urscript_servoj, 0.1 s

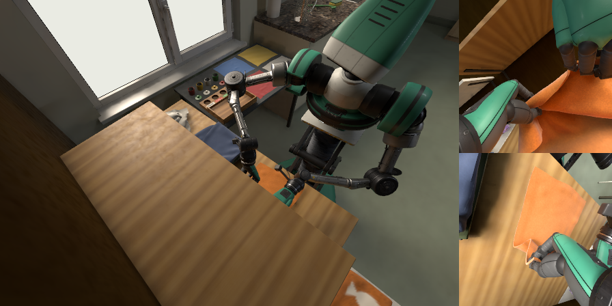R joints 89 50 -90 103 77 -63 -104, 566 -154 108, 77 -3 -64, -56 45 -69, 0, tips 15 41 125, 21 49 125, 5 51 125, -12 47 122, -28 49 110. L joints 32 19 -54 101 -44 -53 74, 592 1 98, 72 -7 -69, -69 5 -72, 0, tips 15 -42 124, 23 -51 126, 7 -50 125, -13 -47 121, -28 -49 109. Torso joints 226. Base. Camera 879 112 949, -41 -41 -81, -65 76 -6
servoj([1.5456, 0.8702, -1.5664, 1.7906, 1.3515, -1.0965, -1.8231]) # right
rq_move(255) # right
set_thumb([0.015, 0.041, 0.125]) # right
set_index([0.021, 0.049, 0.125]) # right
set_middle([0.005, 0.051, 0.125]) # right
set_ring([-0.012, 0.047, 0.122]) # right
set_little([-0.028, 0.049, 0.110]) # right
servoj([0.5627, 0.3403, -0.9446, 1.7661, -0.7623, -0.9224, 1.2884]) # left
rq_move(255) # left
set_thumb([0.015, -0.042, 0.124]) # left
set_index([0.023, -0.051, 0.126]) # left
set_middle([0.007, -0.050, 0.125]) # left
set_ring([-0.013, -0.047, 0.121]) # left
set_little([-0.028, -0.049, 0.109]) # left
set_torso([0.226])
set_base([0.000, 0.000, 0.0000])

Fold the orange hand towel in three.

servoj([1.5486, 0.8624, -1.5626, 1.7727, 1.3855, -1.1208, -1.8395]) # right
set_thumb([0.022, 0.086, 0.096]) # right
set_index([0.018, 0.023, 0.111]) # right
set_middle([0.005, 0.038, 0.118]) # right
set_little([-0.028, 0.048, 0.110]) # right
servoj([0.5687, 0.3245, -0.9569, 1.7150, -0.8018, -0.9018, 1.3374]) # left
set_thumb([0.021, -0.087, 0.096]) # left
set_index([0.018, -0.024, 0.112]) # left
set_middle([0.005, -0.038, 0.119]) # left
